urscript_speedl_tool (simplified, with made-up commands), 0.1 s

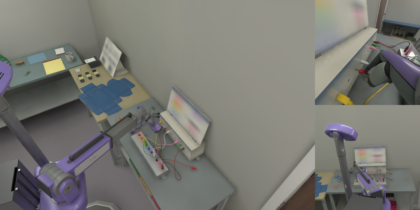R 5 1315 1068, 43 86 29, 56 0 -83, 0, tips 17 38 122, 16 60 122, 7 32 70, -8 29 64, -17 31 56. Base. Camera 1392, -2 70 71, 100 3 0

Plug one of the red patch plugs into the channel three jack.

speedl(in_tool([0.017, 0.002, 0.009, 0.00, 0.00, 0.00]), a=5)
rq_move(254)
set_thumb([0.000, 0.000, 0.000])
set_index([0.000, 0.000, 0.000])
set_middle([0.000, 0.000, 0.000])
set_ring([0.000, 0.000, 0.000])
set_little([0.000, 0.000, 0.000])
set_base([0.000, 0.000, 0.00])
